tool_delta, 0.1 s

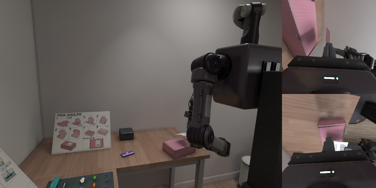R 386 427 1097, -24 96 -12, 46 1 -89, 0. L 356 446 995, -33 13 93, -4 -99 12, 0. Base. Camera 602, 0 15 99, 100 -2 0

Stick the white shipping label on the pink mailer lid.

R498496502500500500500 L503499503500500500503 B501501500
